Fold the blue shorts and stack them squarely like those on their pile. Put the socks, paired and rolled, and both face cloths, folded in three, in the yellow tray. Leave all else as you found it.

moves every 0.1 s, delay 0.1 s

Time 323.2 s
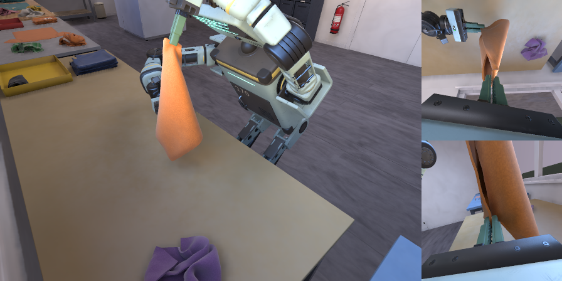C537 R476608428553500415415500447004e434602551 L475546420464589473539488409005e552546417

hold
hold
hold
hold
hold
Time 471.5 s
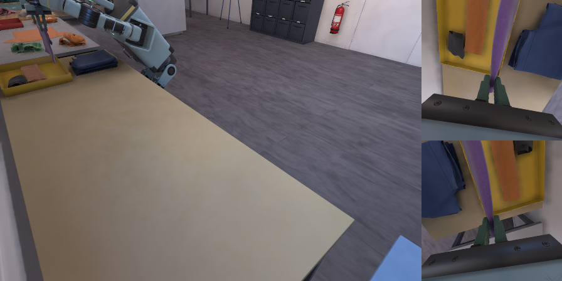C537 R227585662492599494421490439011e236559738 L264585615492600494579510561011e337563608

hold
hold
hold
hold
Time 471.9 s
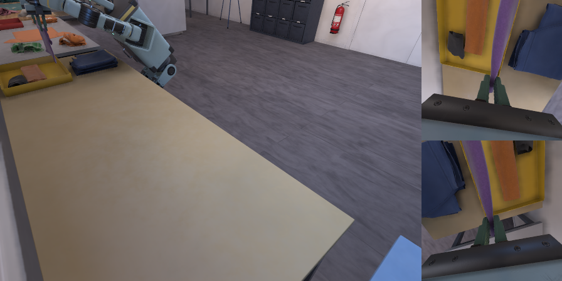C537 R227585662492599494421490439011e236559738 L264585615492600494579510561011e337563608

hold
hold
hold
hold
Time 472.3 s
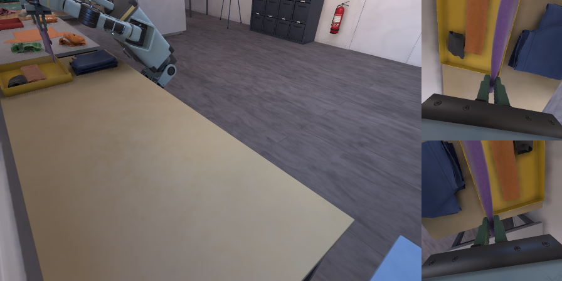C537 R227585662492599494421490439011e236559738 L264585615492600494579510561011e337563608

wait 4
R500503501 L500503501
R500507501 L501507501
R501510502 L501511501
R501512502 L501512502
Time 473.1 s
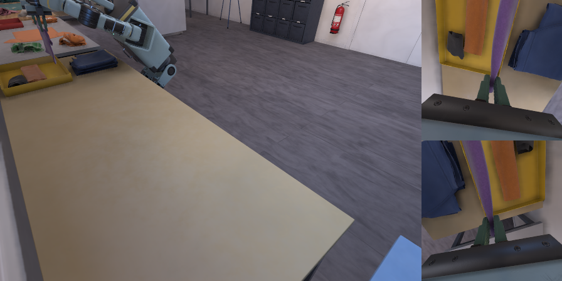C537 R227587663492599494421489439011e236560738 L264586616492599494579510561011e337564607

R501513502500499500500 L501513503
R501513503 L501513503
R501512503 L501513502
R501511503 L501512502
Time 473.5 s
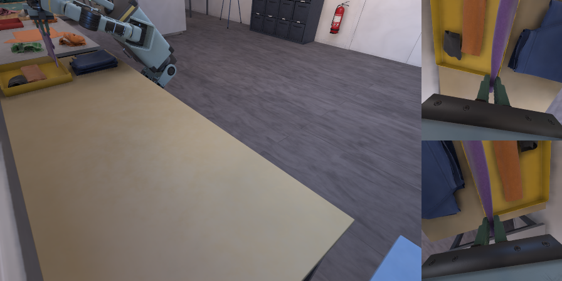C537 R228592664492599494422489439011e233562741 L265592617492599494579510561011e338567605

R502510503 L502510503
R502509503 L503509504
R503508504 L503509504
R504508504 L503509504
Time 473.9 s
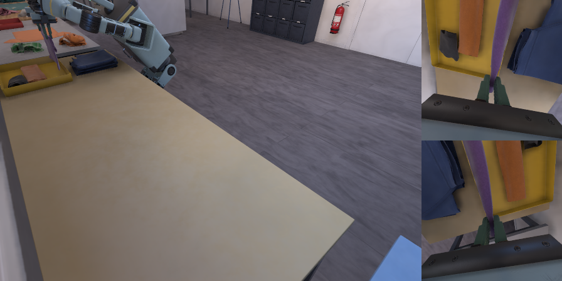C537 R228596665492599494422489439011e231565743 L265596618492599494579510561011e339569603

R504508504 L504508504
R504508504 L504507503
R503508504 L503508503
R502508503 L502508503
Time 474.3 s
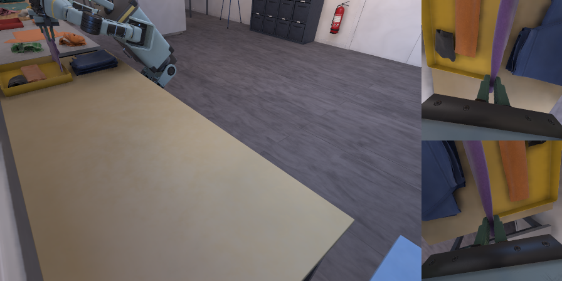C537 R230600667491599494422489439011e230566745 L267600620492599494579510561011e341571601

R501508502 L501508502
R501507501 L500507501499500501500
R500507501499500501500 L500507501
R500507501 L501507501
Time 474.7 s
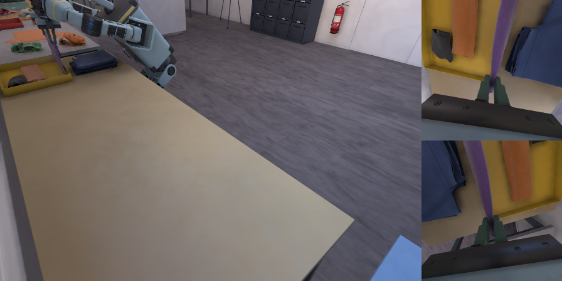C537 R231603668492599494422490439011e229568746 L268603621492599494579510561011e341573600

R500507501 L500507501
R500507501 L499507500499499501500
R498507499499500501500 L498507499
R497506498498500502500 L497506498499500502500
